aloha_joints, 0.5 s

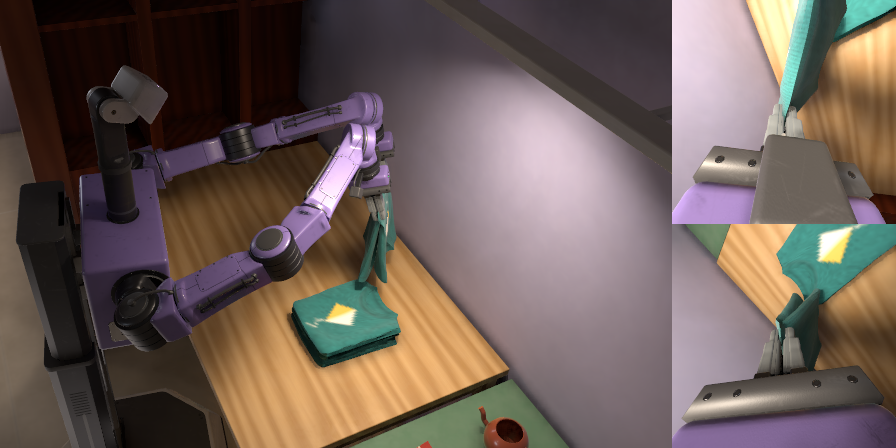R joints 112 2 91 47 -51 -122 19, 640 -36 1098, 31 -13 -94, -86 38 -34, 7. L joints 101 5 122 34 -73 -120 -46, 700 99 1099, 31 -13 -94, -86 37 -34, 7. Torso joints 671. Base. Camera 92 -1194 2119, 27 72 -64, 95 -29 8
[1.754, 0.081, 2.125, 0.602, -1.269, -2.086, -0.795, 0.07, 1.958, 0.032, 1.581, 0.828, -0.891, -2.128, 0.339, 0.08, 0.671, 0.000, 0.000, 0.000]

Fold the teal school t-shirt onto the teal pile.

[1.749, 0.094, 2.126, 0.622, -1.265, -2.089, -0.791, 0.06, 1.960, 0.019, 1.579, 0.814, -0.890, -2.130, 0.341, 0.06, 0.671, 0.000, 0.000, -0.131]
